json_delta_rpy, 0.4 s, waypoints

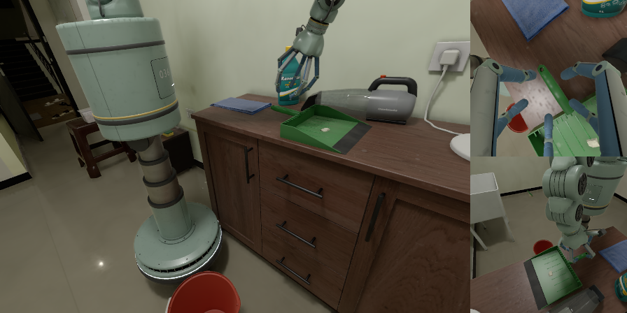R 547 96 929, -35 24 -91, 75 -51 -42, 70, tips 0 -41 192, 39 -13 191, 24 33 192, -24 33 191, -39 -13 191. Camera 499 -724 1129, -18 85 -50, 98 15 -9

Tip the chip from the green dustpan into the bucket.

{"arm": {"position": {"x": -15.0, "y": 9.6, "z": -76.4}, "grip": 0.39, "thumb": {"thumb_x": 0.0, "thumb_y": -0.7, "thumb_z": -0.2}, "index": {"index_x": 0.4, "index_y": -0.1, "index_z": 0.0}, "middle": {"middle_x": -0.2, "middle_y": 0.2, "middle_z": 0.0}, "ring": {"ring_x": -0.4, "ring_y": -0.2, "ring_z": -0.1}, "little": {"little_x": 0.0, "little_y": -0.2, "little_z": -0.1}}}
